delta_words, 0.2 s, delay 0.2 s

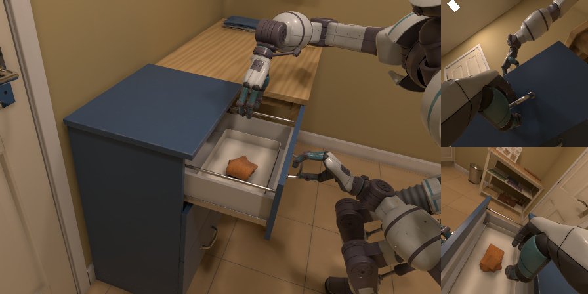R 155 521 1001, 0 100 0, -49 0 -87, 52, tips 21 22 153, 30 94 154, 6 94 154. L 341 686 907, -83 46 32, 43 89 -17, 30, tips 21 -33 153, 30 -83 155, 6 -83 154. Base. Camera 759, 5 56 82, 100 -10 0

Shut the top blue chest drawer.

R right 20 up 42 away 65 cw 8 close 1t500500500i500500500m500501500 L right 0 tipaway 0 open 1t500500500i500500500m499500500 B500500500
